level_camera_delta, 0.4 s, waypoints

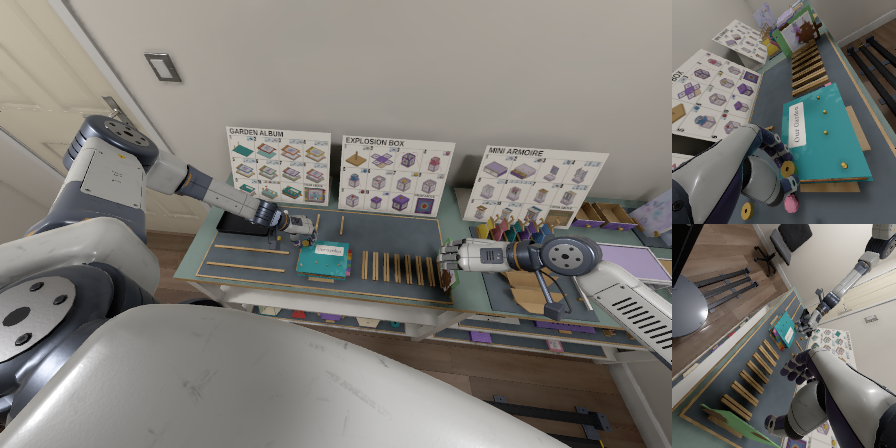R 326 549 251, 6 93 35, -99 2 11, 60, tips 15 9 125, 21 84 125, 4 84 125, -12 85 122, -27 87 109. L -111 705 412, 0 100 0, -96 0 -29, 18, tips 19 -29 124, 23 -63 125, 6 -61 125, -10 -43 56, -22 -42 51. Base. Head 21 55. Camera 771, 0 82 57, 100 0 0

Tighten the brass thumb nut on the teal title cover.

R500500499500500500499t500500500i500500500m500500500r500500500l500500500 L499484506500494500521t497511500i500490500m500486500r500501502l501502503 B500500500 E500500
